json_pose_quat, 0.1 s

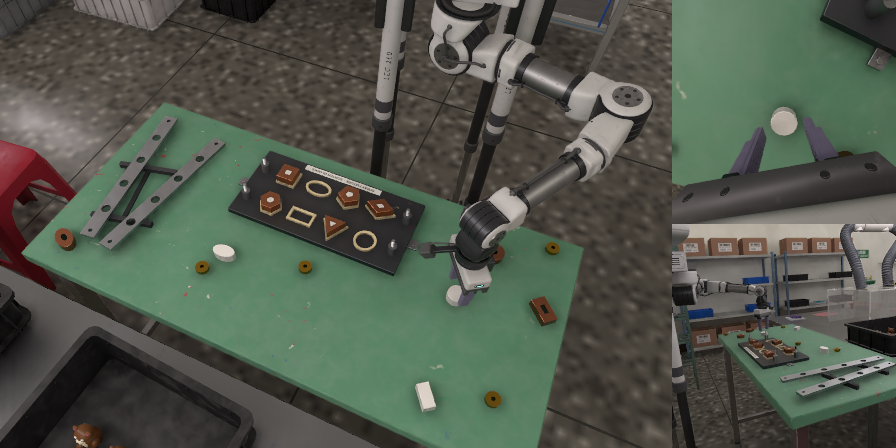R 699 69 47, 0 0 -100, -94 -33 0, 53. Base. Camera 1272 -89 1023, -57 -10 -81, -18 98 0
{"arm": {"position": [0.699, 0.069, 0.047], "rotation": [0.000, -0.816, 0.578, 0.000], "gripper": 0.053}, "base": [0.000, 0.000, 0.000]}

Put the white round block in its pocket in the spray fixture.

{"arm": {"position": [0.699, 0.069, 0.041]}}
